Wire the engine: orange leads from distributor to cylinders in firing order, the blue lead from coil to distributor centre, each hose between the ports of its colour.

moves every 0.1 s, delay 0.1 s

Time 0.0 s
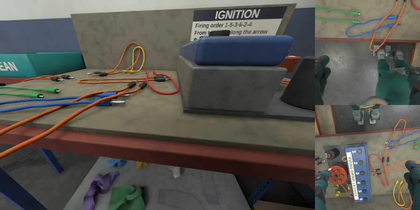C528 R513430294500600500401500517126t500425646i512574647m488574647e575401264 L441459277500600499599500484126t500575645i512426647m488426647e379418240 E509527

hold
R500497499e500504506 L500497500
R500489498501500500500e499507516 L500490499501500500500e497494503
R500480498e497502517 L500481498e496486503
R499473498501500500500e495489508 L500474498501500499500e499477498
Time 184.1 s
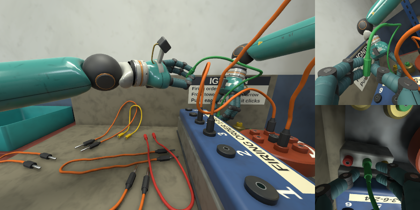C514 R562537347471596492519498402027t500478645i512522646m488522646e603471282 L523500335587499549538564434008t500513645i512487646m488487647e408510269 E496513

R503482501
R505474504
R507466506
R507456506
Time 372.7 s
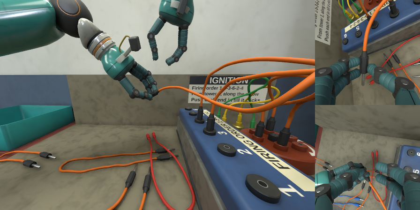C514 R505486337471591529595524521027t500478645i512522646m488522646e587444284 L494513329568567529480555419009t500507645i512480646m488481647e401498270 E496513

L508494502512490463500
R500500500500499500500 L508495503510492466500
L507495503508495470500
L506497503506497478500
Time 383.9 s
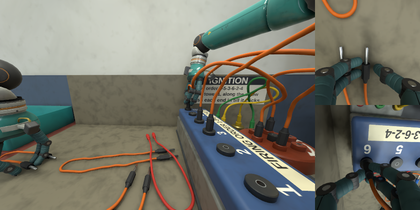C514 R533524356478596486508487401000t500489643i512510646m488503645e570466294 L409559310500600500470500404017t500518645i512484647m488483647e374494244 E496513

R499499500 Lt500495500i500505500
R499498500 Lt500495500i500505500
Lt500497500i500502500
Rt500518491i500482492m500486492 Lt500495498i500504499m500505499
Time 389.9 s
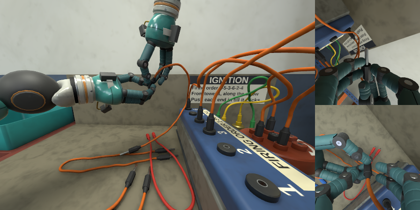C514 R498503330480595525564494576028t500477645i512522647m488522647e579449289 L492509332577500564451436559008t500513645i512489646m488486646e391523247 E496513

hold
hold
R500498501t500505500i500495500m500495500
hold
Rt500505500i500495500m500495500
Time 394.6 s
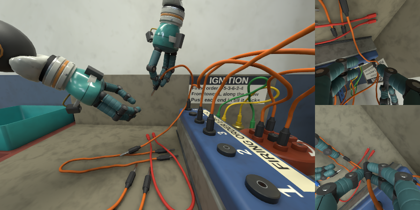C514 R502504336480595525564494576004t500487645i512508646m488508647e580451289 L481523323565557550471458586031t500525645i512476646m488476646e382498253 E496513

L501526502471496526500
L501522502475496524500
L500519501480497521500
L500514501486498515500
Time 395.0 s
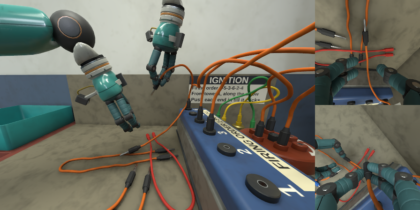C514 R502503336480595525564494576004t500487645i512508646m488508647e580451289 L480534323536591520476488596031t500525645i512476646m488476646e398488271 E496513

L500509500491498510500
L499504500496499505500
L500501500
L500500500500500500500
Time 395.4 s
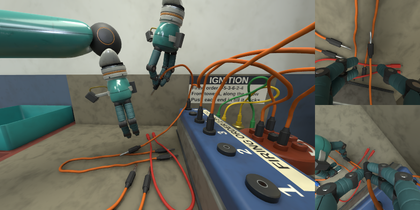C514 R502503336480595525564494576004t500487645i512508646m488508647e580451289 L480538323520598506475499597031t500525645i512476646m488476646e408486277 E496513

hold
L500501501t500497500i500504500m500504500
L498508501t500498500i500502500m500501500
L496516501500499500500t500494498i500505499m500505499
Rt500515493i500488495m500483492 L494525503t500499500i500501500m500501500
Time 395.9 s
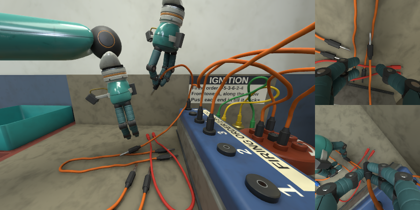C514 R502503336480595525564494576004t500487645i512508646m488508647e580451289 L479541323520598506475499597027t500523645i512478646m488478646e408487277 E496513

L494531503500499499500t500495499i500504499m500505499
L497530502t500500502i500501501m500501501
L500525502500499500500t500498500i500502500m500502500
L502519501t500502501i500499501m500499501
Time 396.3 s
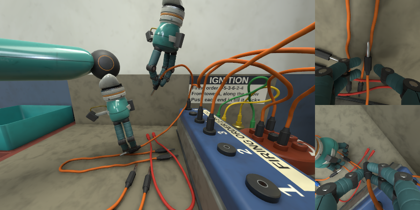C514 R502503336480595525564494576004t500487645i512508646m488507646e581451289 L478552325521598506473499596021t500519645i512481646m488481646e407493275 E496513

L502515500t500501500
L501509501
hold
L500501500
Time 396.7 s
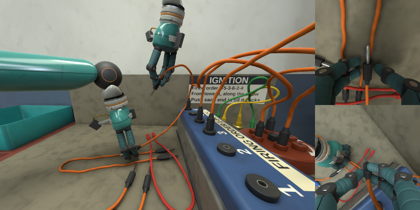C514 R502503336480595525564493576004t500487645i512508646m488507646e580451289 L478558325520598506473499596023t500520645i512480647m488481647e409497275 E496513

hold
Lt500496500i500504500m500505500
L500499500i500505500
L500498500t500495500m500506500
Lt500495500i500505500m500506500
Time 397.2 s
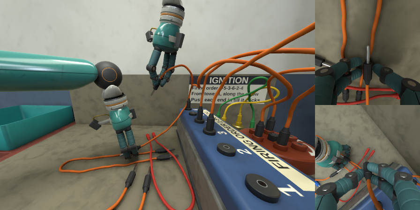C514 R502503336480595525564494576004t500487645i512508646m488507646e580451289 L478558325520598506473499596016t500517645i512483647m488484647e409496275 E496513

Lt500496500i500505500m500506500
Lt500501500i500502500m500503500
Lt500495498i500504498m500504498
Lt500489495i500507496m500507496
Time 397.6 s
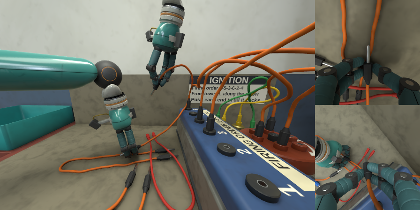C514 R502503336480595525564494576004t500487645i512508646m488507646e580451289 L478557325520598507473499596012t500516646i512486647m488488647e409496275 E496513

Lt500485493i500510495m500510495
Lt500486494i500509496
hold
Li500509497
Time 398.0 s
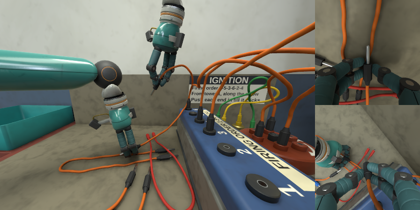C514 R502503336480595525564494576004t500487645i512508646m488507646e580451289 L478557325520598507473499596009t500514644i512487646m488489646e409496275 E496513

Ri500489495m500483491
hold
L500497500
R501499500 L500492500
R504495500498504500500 L500483500
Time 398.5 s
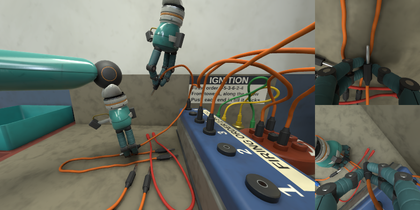C514 R502503336480595525564494576004t500487645i512508646m488507646e581451289 L478556325520598506473499596009t500514644i512486646m488489646e408496275 E496513

R508491501495510500500 L500474500
R515484502491518499500 L501462501
R521479502488525498500 L502453501e501473505
R526473502486531496500 L504445502e502469505
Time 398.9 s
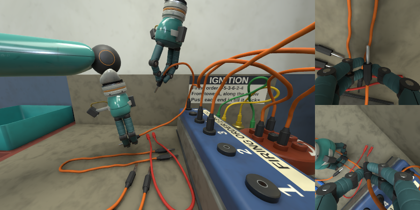C514 R507498337485597519578500563004t500487645i512508646m488507646e580448288 L479543325520598507473499596009t500514644i512486646m488488646e408487276 E496513

R531471501486535495500 L506442502502501498500e502471504
R536473500488538495500t500517492i500487494m500486494 L511446503508504490500e491482497
R542475499490540496500 L516450505516507481500e478494489
R547480495493540497500 L518462505522509475500
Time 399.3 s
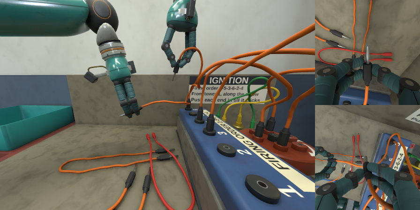C514 R519488337496600506598503521004t500487645i512508646m488507646e578443286 L482522326527596511475495597009t500514644i512487646m488488646e407480277 E496513

R551484492496540498500 L519473505525510473500
R556488489498540498500 L520481505527509473500
R559491486500540499500e544491474 L520485506527507473500
R560495481500540499500e546494470 L520487506528506474500
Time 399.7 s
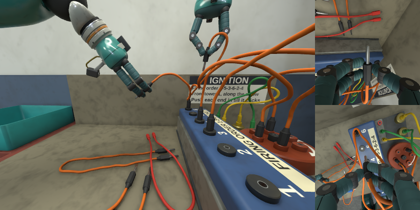C514 R541481333500600500593500462004t500487645i512508646m488508647e591439280 L491508329561570536482468593009t500514644i512487646m488488646e395488269 E496513

R559497478500538500500t500519490i500485493m500483492e545497467 L519488505529505475500
R554501478499533500500t500522489i500484492m500481491 L518490505526503477500
R545502481499527500500t500520489m500482491 L515492505522502481500
R531502487499520499500t500518492i500486494m500484493 L510495504516501487500
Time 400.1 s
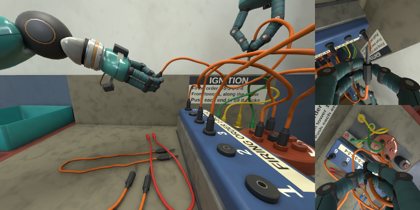C514 R566480325500600501559501419003t500487645i512508646m488508647e610437266 L499502332582526551472441576009t500513644i512487646m488488646e393506260 E496513

R519501492500513499500t500516492i500487494m500485493 L506497503510500492500
R509500496 L503498501505500495500
hold
R500500500499500500500
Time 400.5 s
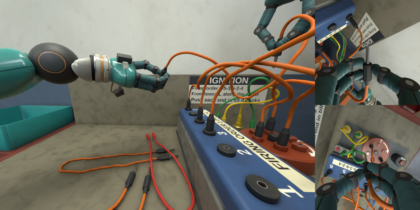C514 R576480320500600501541500409003t500487645i512508646m488508647e617439260 L502500333584506553464433565009t500513644i512487646m488488646e395514258 E496513

hold
hold
R500500500 L500500500
hold
R496502501498502503500
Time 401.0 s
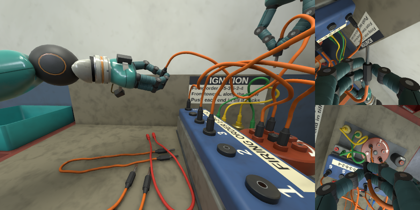C514 R576480320500600500540500409003t500487645i512508646m488508647e617439260 L502500333585506553464433565009t500513644i512487646m488488646e395514258 E496513

R491505502496505507500
R485511503492508513500
R481518503489511517500
R484532503489510515500
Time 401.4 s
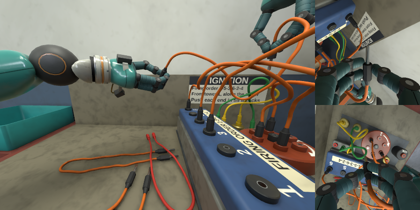C514 R572483321490599494534498406003t500487645i512508646m488508647e616440262 L502500333585506553464433565009t500513644i512487646m488488646e395514258 E496513

R489543502492507510500
R493547501496504505500e505516503
R497545500499501502500e504512502
R499543500500500501500t500519491i500485493m500483492e504512501
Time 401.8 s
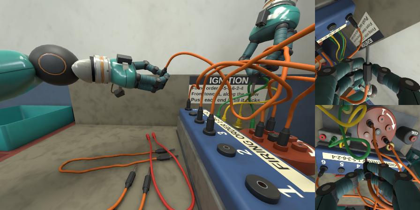C514 R566499322473595484524491403003t500487645i512508646m488508647e617447265 L502501333585506553464433565009t500513644i512487646m488488646e395514258 E496513

R501541500t500518491i500486493m500484492e504513501
R504533498t500517492i500487494m500485493e505510499
R508526495i500486493m500484492
R511513493t500520490i500484492m500482491
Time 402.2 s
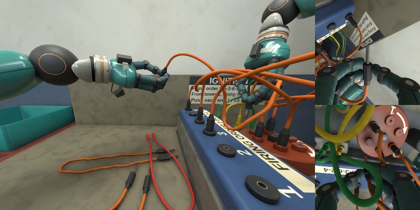C514 R567517321472595484524490403003t500487645i512507646m488508647e619453266 L502501333585506553464433565009t500513644i512487646m488488646e395514258 E496513

R513503493t500522488i500483491m500481490
R509501495t500523488i500482491m500480490
hold
hold
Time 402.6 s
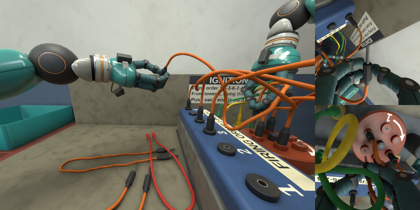C514 R570519319472595484524491403003t500487645i512507646m488507647e621453263 L502500333585506553464433565009t500513644i512487646m488488646e395514258 E496513

R502500501
hold
hold
hold
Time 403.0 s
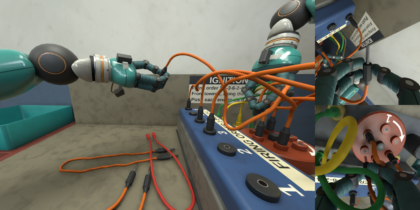C514 R570519319472595484524491403003t500487645i512507646m488507647e622453263 L502500333585506553464433565009t500513644i512487646m488488646e395514258 E496513

hold
hold
hold
R505503501
R509507502
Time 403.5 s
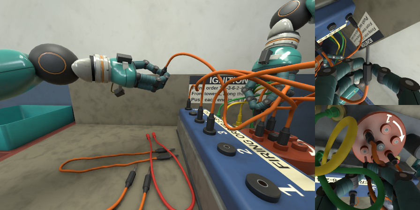C514 R570519319472595484524491403003t500487645i512507646m488507647e622453263 L502500333585506553464433565009t500513644i512487646m488488646e395514258 E496513

R508509502
R504509501
R501506500
hold
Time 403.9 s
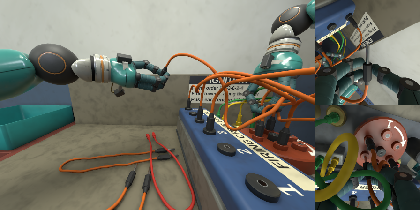C514 R573522319472595484524491403003t500487645i512507646m488507647e622454263 L502500333585506553464433565009t500513644i512487646m488488646e395514258 E496513

hold
hold
hold
hold
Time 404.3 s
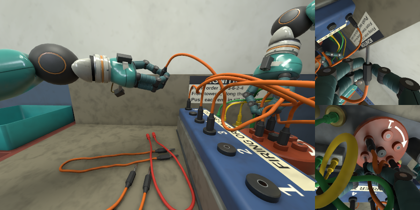C514 R572523319472595484524491403003t500487645i512507646m488507647e622455263 L502500333585506553464433565009t500513644i512487646m488488646e395514258 E496513

R501504501
R501508501
R500510500
R500510500
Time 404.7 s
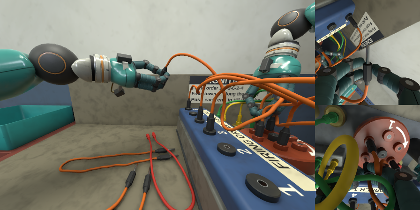C514 R572525319472595484524491403003t500487645i512507646m488507647e622455263 L502500333585506553464433565009t500513644i512487646m488488646e395514258 E496513

R501512500
R501513500
R500513500
R500515500
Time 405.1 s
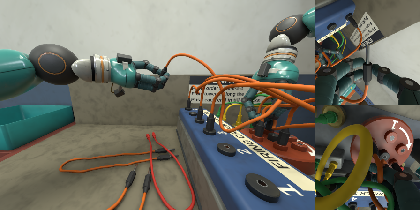C514 R572528319472595484524491403003t500488645i512507646m488507647e622456264 L502500333585506553464433565009t500513644i512487646m488488646e395514258 E496513

R500515500
R500514500
hold
hold
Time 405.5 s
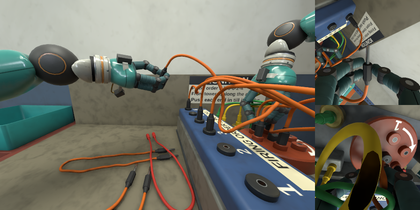C514 R572530319473595485524491403003t500488644i512508646m488507647e622457265 L502500333585506553464433565009t500513644i512487646m488488646e395514259 E496513

hold
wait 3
L501499502
L501499503
hold
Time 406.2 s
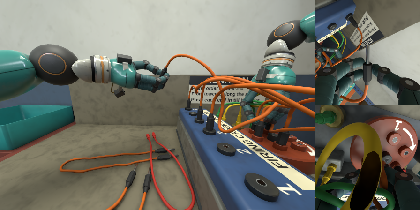C514 R572530320473595484524491403003t500488644i512508646m488507647e622457265 L502500333585506553464433565009t500513644i512487646m488488646e395514259 E496513

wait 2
R500508500
R500504499
R500501499
R501499499
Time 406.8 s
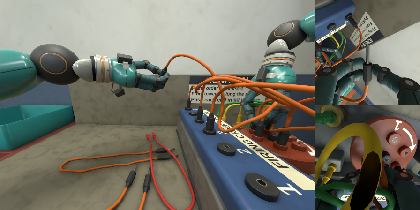C514 R572530319473595484524491403003t500488644i512508646m488507647e622457265 L502500334585506553464433565009t500513644i512487646m488488646e395514259 E496513

R501498499
hold
R500499500
hold
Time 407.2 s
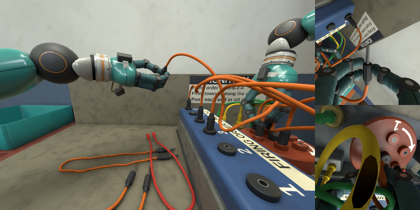C514 R572530319473595484524491403003t500487645i512507646m488507647e622457264 L502500334585506553464433565009t500513644i512487646m488488646e395513259 E496513

hold
hold
L500502499
L500503498
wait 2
